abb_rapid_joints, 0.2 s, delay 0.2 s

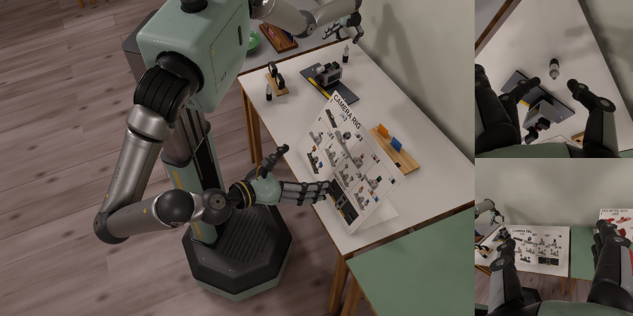R joints -20 43 46 139 -65 21 157, 418 -238 1309, 55 80 -23, 82 -57 0, 126, tips 0 -75 145, 23 74 147, 0 74 147, -23 74 147. L joints 21 35 58 48 35 -87 84, 293 785 913, 0 0 -100, 100 5 0, 44, tips 0 31 144, 23 -102 129, 0 -30 146, -23 -102 129. Torso joints 925. Base. Camera 584 -762 2082, -33 52 -79, 91 41 -11
T_ROB_R: MoveAbsJ [-19.9,43.4,46.3,139.3,-65.1,21.4,157.4], vmax, fine, tool0;
T_ROB_R: g_MoveTo 126.1;
T_ROB_R: Set_thumb [0.0,-75.3,145.1];
T_ROB_R: Set_index [23.0,73.6,146.7];
T_ROB_R: Set_middle [0.0,73.6,146.7];
T_ROB_R: Set_ring [-23.0,73.6,146.7];
T_ROB_L: MoveAbsJ [21.0,34.6,58.3,47.9,34.6,-86.9,84.2], vmax, fine, tool0;
T_ROB_L: g_MoveTo 43.5;
T_ROB_L: Set_thumb [0.0,31.3,144.4];
T_ROB_L: Set_index [23.0,-102.3,129.4];
T_ROB_L: Set_middle [0.0,-29.9,146.1];
T_ROB_L: Set_ring [-23.0,-102.4,129.4];
Set_torso [925.1];
Set_base [0.0,0.0,0.0];

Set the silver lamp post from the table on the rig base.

T_ROB_L: MoveAbsJ [21.3,34.2,59.0,46.8,34.2,-85.4,84.2], vmax, fine, tool0;
T_ROB_L: g_MoveTo 44.3;
T_ROB_L: Set_thumb [0.0,32.0,144.6];
T_ROB_L: Set_index [23.0,-102.4,129.3];
T_ROB_L: Set_middle [0.0,-30.2,146.2];
T_ROB_L: Set_ring [-23.0,-102.6,129.7];
